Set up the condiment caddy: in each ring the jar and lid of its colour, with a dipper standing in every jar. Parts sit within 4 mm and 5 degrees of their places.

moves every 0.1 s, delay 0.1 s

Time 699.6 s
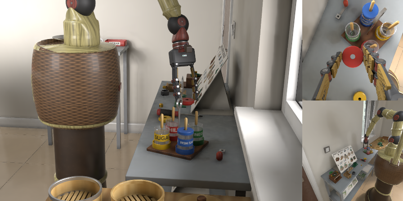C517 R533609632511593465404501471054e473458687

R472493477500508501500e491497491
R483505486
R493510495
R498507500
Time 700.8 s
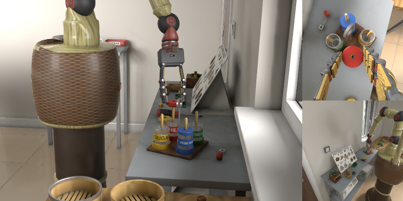C517 R521609622507593463402500481054e469458683

R499518502
R499521502
R498521502
R498518502499500499500
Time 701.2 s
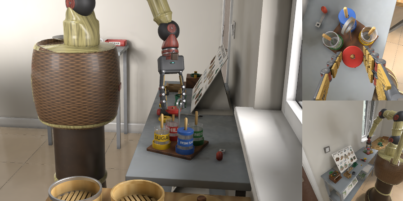C517 R521616623506593464402499481054e471464681

R498514501
R499510501
R499506501
R499504501
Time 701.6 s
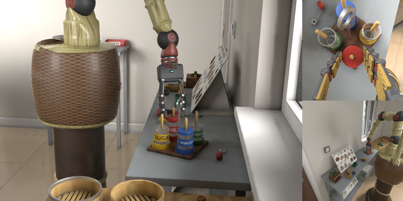C517 R521624623507593463402500482054e472470681

hold
hold
R499500502500500500514
hold
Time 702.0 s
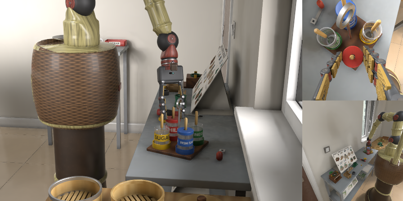C517 R521625623507593463402500481054e472471680

hold
hold
hold
hold
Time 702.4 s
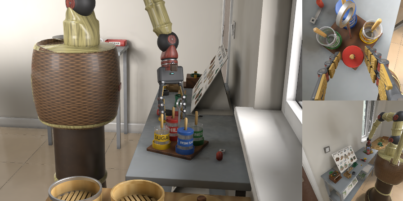C517 R521625623507593463402500481066e472471681

hold
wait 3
R499497501
hold
hold
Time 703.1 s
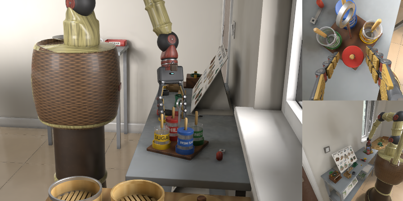C517 R521625623507593463402500481068e472471681

hold
R500487506
R502476512500498500500
R507472528500494500500
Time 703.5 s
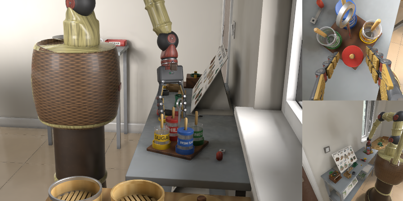C517 R521624624507593463402500481068e472470681

R510477544500491500500
R513483553500489500500
R514489555500488500500
R515492556500487500500
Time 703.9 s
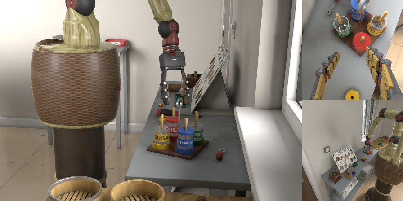C517 R526614639512592463405500470068e469461691

R515492555500487500500
R514492555500487500500
R513492556501486500500
R514492556501485500500
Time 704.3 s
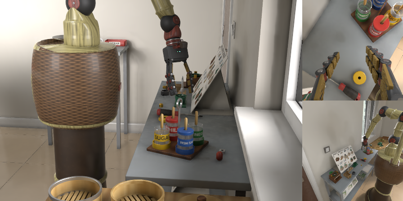C517 R533610665519592465413499451068e466457706

R514492555501485499500
R514493555501486499500
R514492555501486500500
R515492555501485500500
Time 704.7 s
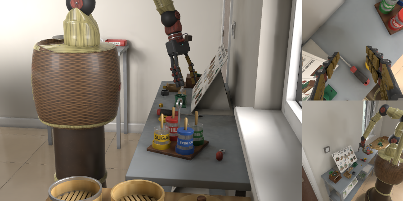C517 R540607689526592469425499434068e466455715

R515492555501485499500
R514492555501486499500
R514492554501486499500
R514492554501486500500
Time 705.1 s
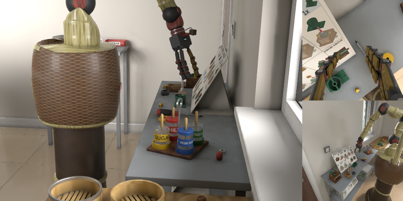C517 R547604712533591475440500420068e467453723

R514492554501487500500
R514492555501487499500
R514492555501487499500
R514491554501488499500
